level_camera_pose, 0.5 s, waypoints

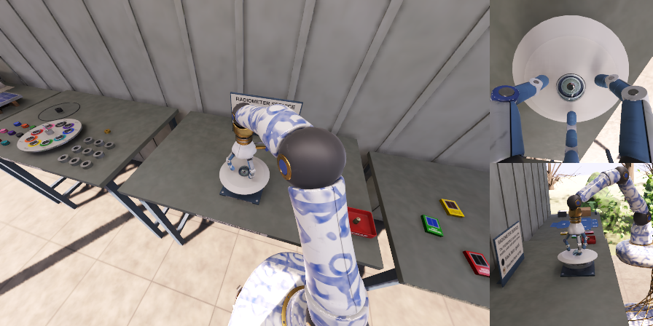R -2 552 470, 1 100 0, -51 0 -86, 81, tips 0 -48 147, 42 24 147, -42 25 148. Base. Head 17 48. Camera 672, 0 74 67, 100 0 0
R500638368501600500449500414081t500500500i500500500m500500500 B500500500 E500500

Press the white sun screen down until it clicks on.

R507618358501600500449500414080m500499499 E499500
